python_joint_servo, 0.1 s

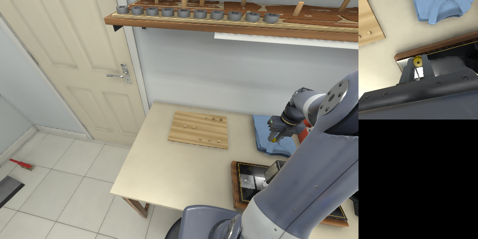R joints 22 30 87 0 62 -25, 468 -168 219, 0 0 -100, 4 -100 0, 19. Torso joints 542. Base. Camera 18 168 766, 65 13 -74, 20 -98 0
arm.servo_j([0.392, 0.531, 1.526, 0.004, 1.087, -0.433])
arm.gripper.move(0.019)
torso.move(0.542)
base.move(0.000, 0.000, 0.000)

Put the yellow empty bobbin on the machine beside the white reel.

arm.servo_j([0.504, 0.494, 1.505, -0.003, 1.146, -0.542])
arm.gripper.move(0.016)
